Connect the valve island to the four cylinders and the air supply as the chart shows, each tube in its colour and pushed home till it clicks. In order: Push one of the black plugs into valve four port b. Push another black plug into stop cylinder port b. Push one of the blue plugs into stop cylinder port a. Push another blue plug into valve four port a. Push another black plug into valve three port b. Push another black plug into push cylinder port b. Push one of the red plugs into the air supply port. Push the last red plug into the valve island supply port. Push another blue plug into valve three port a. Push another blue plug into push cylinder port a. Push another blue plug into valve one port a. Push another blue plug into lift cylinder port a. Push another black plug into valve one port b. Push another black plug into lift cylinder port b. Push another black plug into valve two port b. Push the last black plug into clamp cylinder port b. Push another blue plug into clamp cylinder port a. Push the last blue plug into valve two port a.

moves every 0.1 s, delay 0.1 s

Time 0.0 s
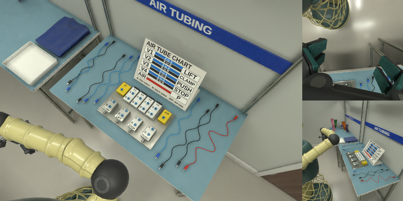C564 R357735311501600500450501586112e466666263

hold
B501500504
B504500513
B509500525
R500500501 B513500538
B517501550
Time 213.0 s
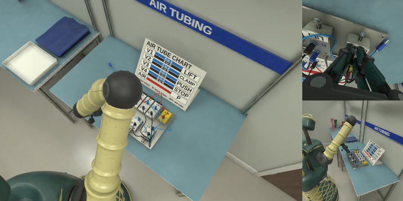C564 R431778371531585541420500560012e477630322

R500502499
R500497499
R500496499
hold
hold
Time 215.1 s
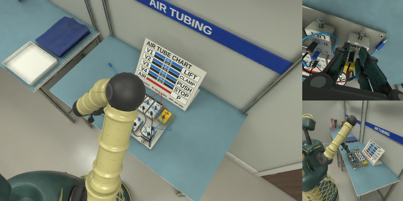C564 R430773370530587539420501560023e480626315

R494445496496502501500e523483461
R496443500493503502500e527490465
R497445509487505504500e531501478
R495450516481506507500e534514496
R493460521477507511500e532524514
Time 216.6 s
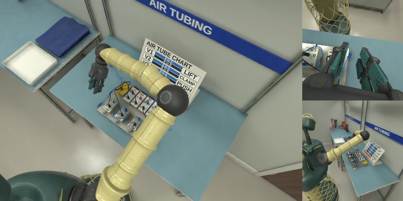C564 R419751388462582457429504570030e519666329

R500554500495502508500e509538514
R500542499498501505500e506528510
R500530498499501502500e503518507
R499517499
R499508500
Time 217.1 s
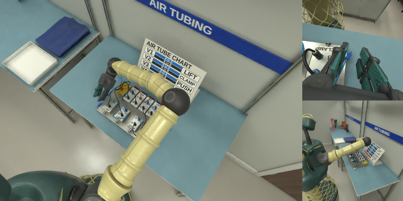C564 R419775388450572452430500572030e523684336

hold
R500501499
hold
hold
R498500500500503498500
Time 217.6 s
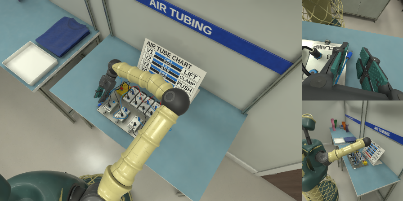C564 R419777388450572452431500572030e523685337

R497501499499506495503
R496501498498509491503
R496502497498512489503
R496503497498513488496
R496503498497513488494e486481500
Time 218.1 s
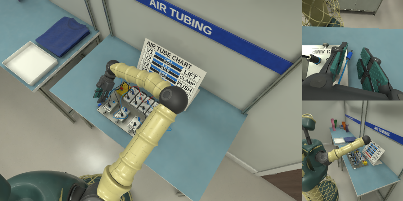C564 R418779387453577457444511582034e518677336

R496502499496512489500
R495503498495512489500
R496504498495511490500
R496505498496509492500
R497508498497505495500
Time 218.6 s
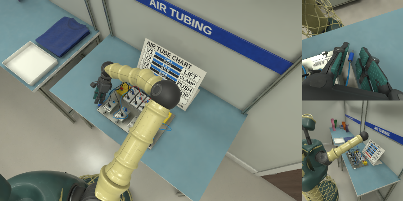C564 R416781387460582460467528590028e509668338

R497510497499502498496
R498512497
R497511497500500500497
R497509498e499506504
R498507499e500505503
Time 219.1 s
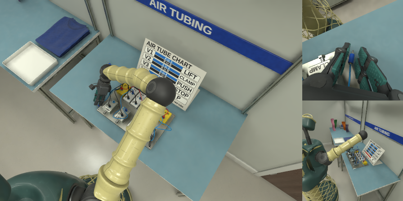C564 R414786385461583459470531590023e507670340

R499504499e500502501
hold
hold
R500499500500500500477
hold
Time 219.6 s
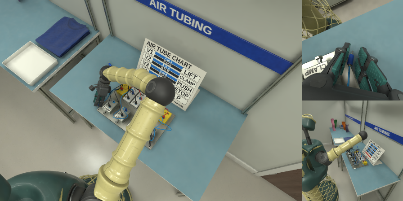C564 R414788385461583459470531590023e507670341

hold
hold
hold
hold
R500493500
R499484499501499499500
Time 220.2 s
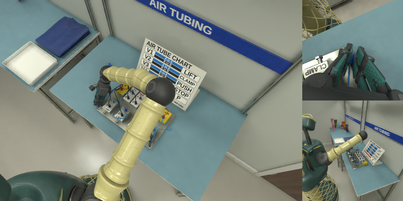C564 R414787385461583459470531590012e507670340

R499466498504496498500e500478486
R498451497508492497500e499468479
R499444496513487495500e495459473
R500447496518483493500e490455469
R503457497522480492500e490457467
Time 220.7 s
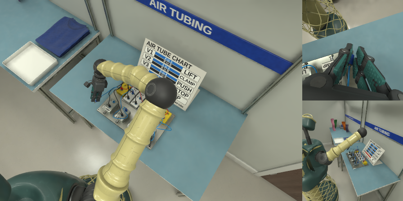C564 R414768384469589466461521590012e506657332

R506467497524478492500e492462467
R510477498524477492500e497469468
R513484499524476493500e503476468
R516488499523475494500e511483468
R519490498522473495500
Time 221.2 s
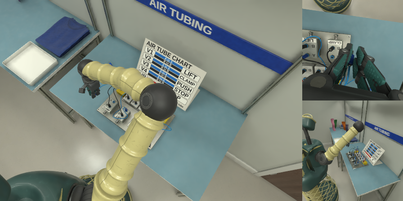C564 R418752383490600500428493569012e504638314

R522492497520472496500
R523493496518471497500e537508470
R524494496516471497500e545518471
R525495497514471497500e548526472
R524497497513471498500e548533474
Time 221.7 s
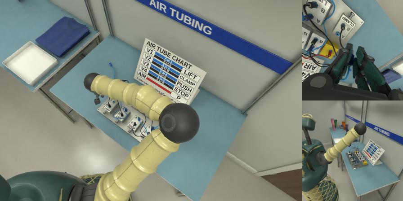C564 R431747381487594533402482512012e526643294

R522499497512471498500e549538475
R519503497512472497500e544541479
R516509498511472496500e538542484
R511519498510473495500
R507527498509476494500
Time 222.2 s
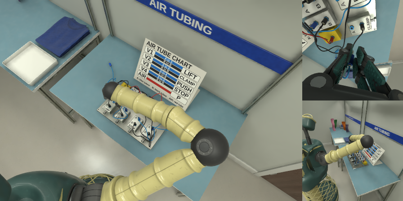C564 R441748379473587541408490461012e545660284

R503529498506484495500
R500527498503492497500e504512508
R499517499e502507507
R500508500500499500500
R500502500
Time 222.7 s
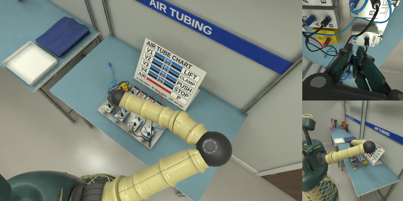C564 R443762379468585542421500438012e550670286

hold
hold
hold
R499507500
R499514500
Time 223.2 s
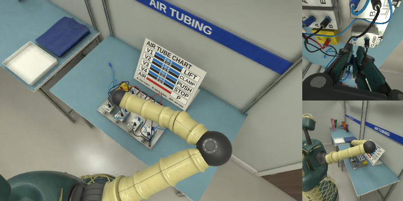C564 R443762379467585541422500438012e551670286

R500518500
R500518499
R500516498
R499511499
R499508500
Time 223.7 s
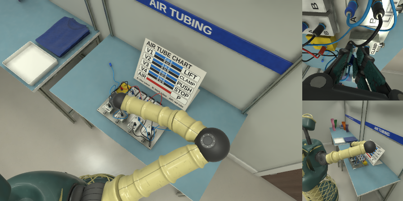C564 R443772378467585541421500438012e550672291

R499507500
R500507500
R500506499
hold
hold
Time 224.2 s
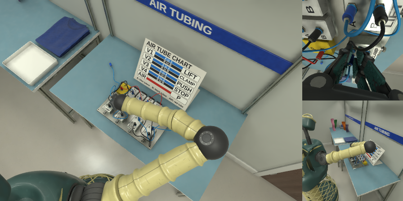C564 R443775379467585542421500438012e550673292

hold
R499505500
R499508500e500505505
R499510500
R499510500
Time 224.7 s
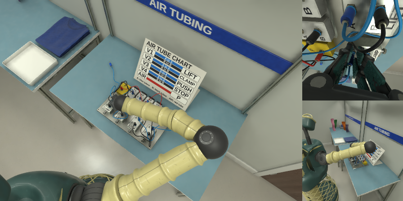C564 R443777379467585542421500438012e550674293

R499511500
R499510500
R500508500
hold
hold
